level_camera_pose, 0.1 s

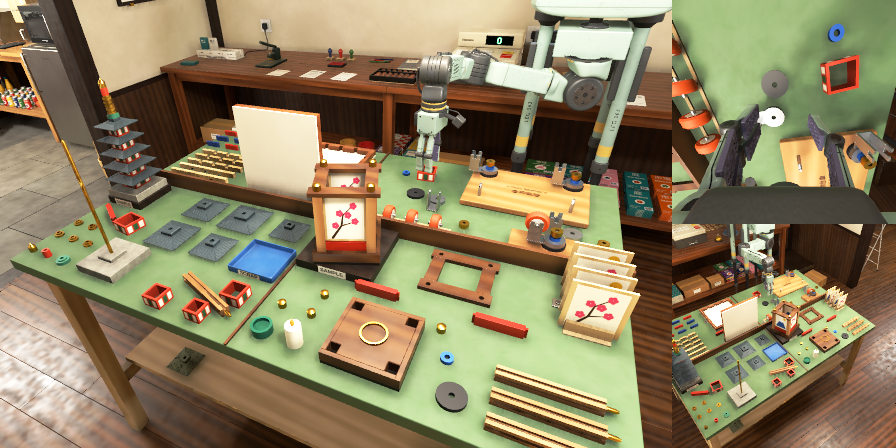R 236 532 1080, 1 100 0, 57 -1 82, 62. Base. Camera 642, -3 56 83, 100 5 0
R559633520501600500557499582062 B500500500

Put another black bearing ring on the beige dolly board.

R551637520500600500557500582062
